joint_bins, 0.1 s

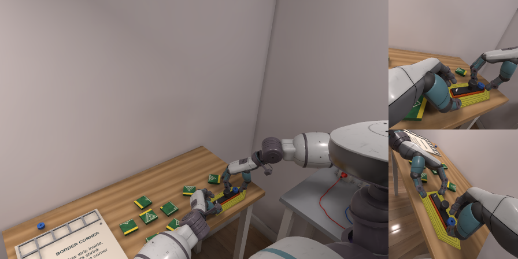R joints 83 60 -81 112 66 -44 11, 661 -187 46, 3 2 -100, 72 69 4, 33, tips 22 31 153, 34 85 154, 9 85 155. L joints 58 43 -69 116 9 -35 105, 638 -58 28, 12 -76 -63, -99 -4 -14, 48, tips 23 -24 153, 34 -92 155, 9 -92 155. Torso joints 509. Base. Camera -48 459 911, 73 -44 -52, -50 -87 3

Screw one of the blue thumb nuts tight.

128 128 128 128 128 128 128 54 128 129 128 128 127 128 128 127 128 128 128 128 128 128 128 128 113 128 128 128 128 128 128 128 128 128 128 128 128 128
